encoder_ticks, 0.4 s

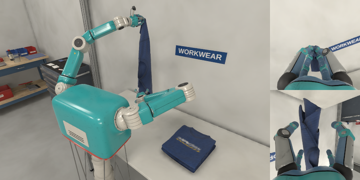R joints 95 57 -102 142 2 -64 65, 432 -72 363, 78 53 -34, -18 71 68, 110, tips 0 -61 123, 62 0 123, 0 62 123, -62 0 123. L joints 145 34 -105 53 -97 38 -8, 615 20 885, 97 -25 1, -23 -88 42, 1, tips 0 5 124, 7 0 125, 0 -9 126, -7 0 126. Torso joints 559. Base. Camera -490 -671 1014, 71 51 -48, 56 -83 -4
3124,2699,888,3667,2069,1324,2785,110,0,-61,123,62,0,123,0,62,123,-62,0,123,3695,2430,848,2648,949,2475,1955,1,0,5,124,7,0,125,0,-9,126,-7,0,126,559,0,0,2048

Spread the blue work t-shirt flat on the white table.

3124,2699,888,3668,2069,1324,2785,110,0,-62,123,61,0,123,0,61,123,-61,0,123,3695,2430,847,2648,948,2475,1957,0,0,-21,105,-28,0,94,0,30,93,31,0,94,559,0,0,2048
